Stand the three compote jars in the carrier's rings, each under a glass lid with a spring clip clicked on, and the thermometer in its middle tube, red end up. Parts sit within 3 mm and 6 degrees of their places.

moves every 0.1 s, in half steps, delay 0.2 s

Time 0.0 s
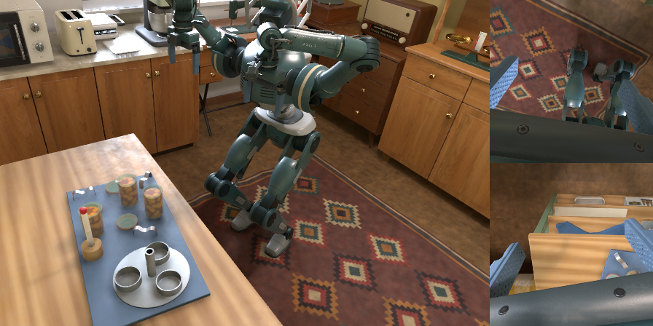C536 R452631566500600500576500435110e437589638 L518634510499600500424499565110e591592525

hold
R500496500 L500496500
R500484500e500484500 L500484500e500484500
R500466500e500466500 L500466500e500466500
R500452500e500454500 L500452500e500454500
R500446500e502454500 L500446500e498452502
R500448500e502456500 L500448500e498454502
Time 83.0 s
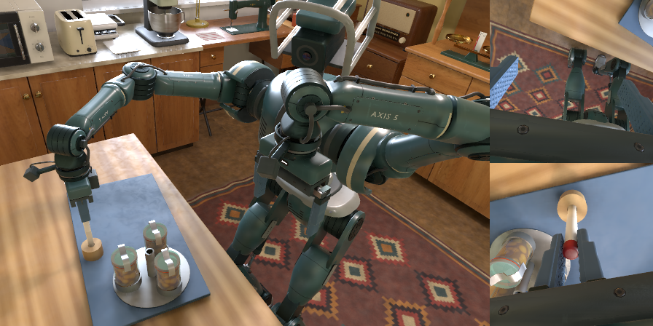C536 R413668417500600500451500587014e433609490 L523610370499600500431499572110e597568378

R508414499
R528410499
R550422501
R576444498
R592462494
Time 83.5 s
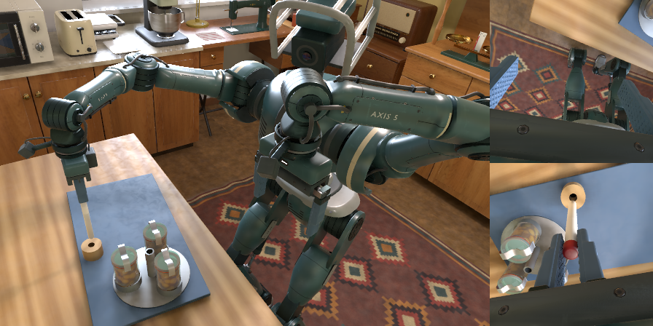C536 R417649417500600500451500587014e435600490 L522610370499600500431499572110e597568378

R599472482
R599474467
R592476454e531474452
R581480447
R561496453
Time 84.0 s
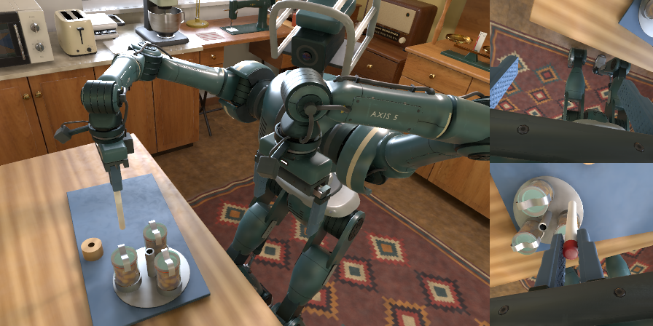C536 R441640412500600500451500587014e439594485 L523610370499600500431499572110e596569378

R546514463500500500500
R524528479
R509532491
R502522498
R500508500
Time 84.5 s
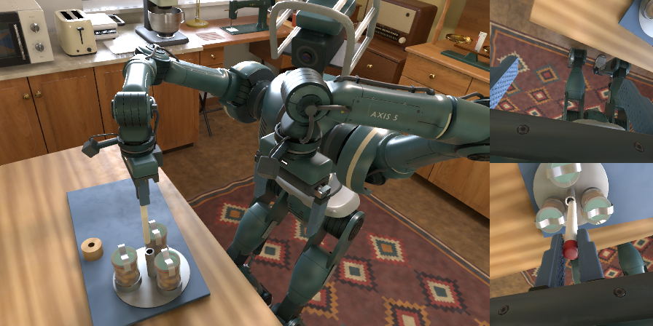C536 R453642403500600500451500587014e443594477 L523610370499600500431499572110e596569378

hold
hold
R502508500
R502518500
R502522500
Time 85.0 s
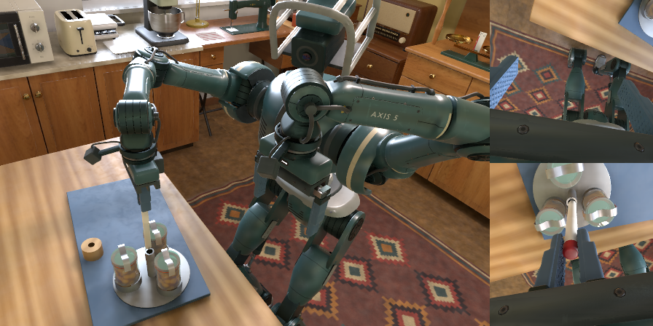C536 R454644403500600500451500587014e443595477 L523610370499600500431499572110e596569378

R500518500
R500518500
R500516500
R500510500
hold
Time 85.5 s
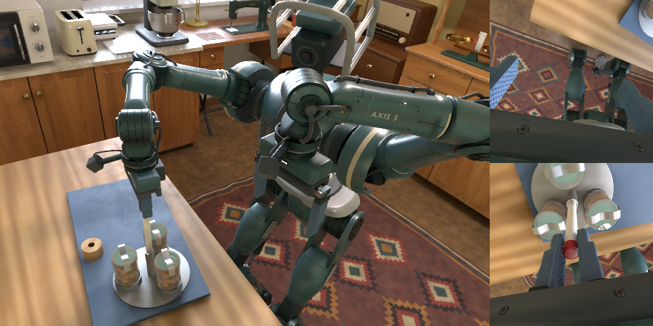C536 R454649403500600500451500587014e442597477 L523610370499600500431499572110e596569378

hold
R500518500
R500538500
R500556500
R498560500
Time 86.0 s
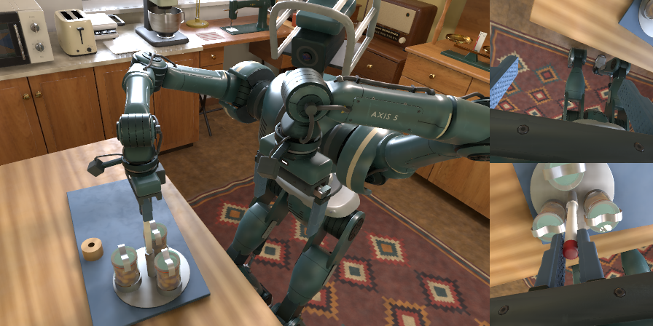C536 R454654403500600500451500587014e442599477 L523610370499600500431499572110e596569378

R498554500
R500544500
R500532500
R500524500500500500516
R500512500
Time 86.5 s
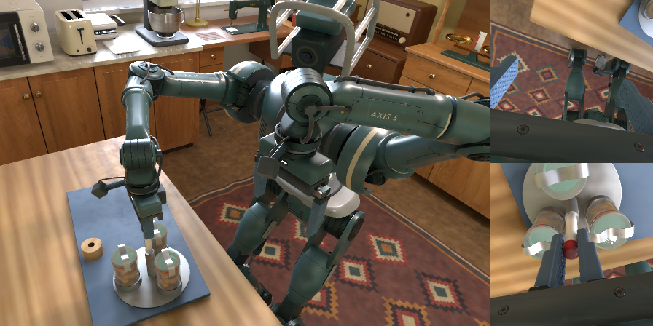C536 R454666403500600500451500587014e440605476 L523610370499600500431499572110e596569378

hold
hold
R500498500500500500540
R500482500500500500540
R500462500500500500540
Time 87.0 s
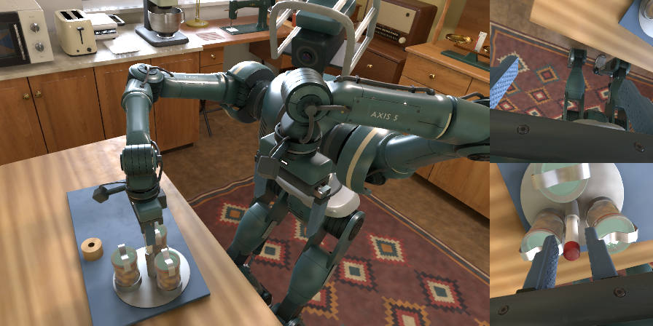C536 R454668403500600500451500587039e440606476 L523610370499600500431499572110e596569378

R500436500500500500540
R500422498500500500540
R489424493500500500540
R476438486500500500535
R456458479
